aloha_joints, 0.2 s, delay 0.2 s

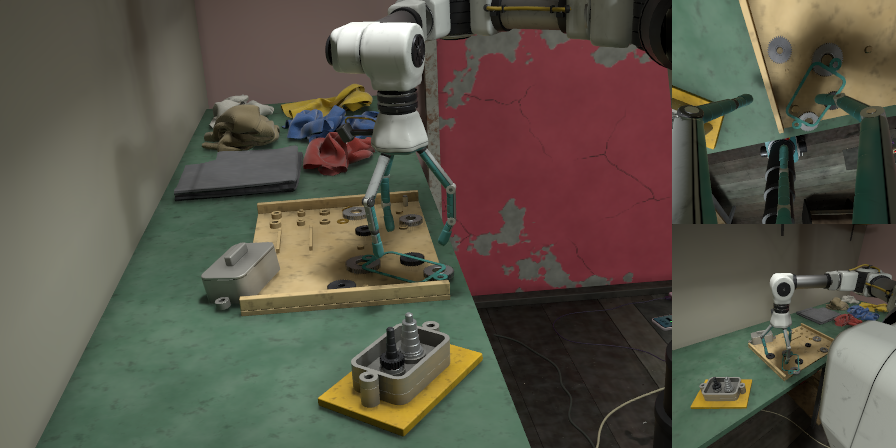R joints 94 42 -91 109 -91 88 16, 458 -95 100, 1 1 -100, -63 -78 -1, 106, tips 0 -59 199, 51 30 199, -51 29 199. Torso joints 313. Base. Camera 443 1108 608, 9 -93 -37, -99 -7 -8
[1.637, 0.733, -1.592, 1.907, -1.582, 1.540, 0.280, 0.60, 0.000, -0.059, 0.199, 0.051, 0.030, 0.199, -0.051, 0.029, 0.199, 0.313, 0.000, 0.000, 0.000]

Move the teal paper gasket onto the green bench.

[1.574, 0.924, -1.635, 1.951, -1.655, 1.481, 0.106, 0.61, 0.000, -0.059, 0.199, 0.051, 0.029, 0.199, -0.051, 0.029, 0.199, 0.313, 0.000, 0.000, 0.000]
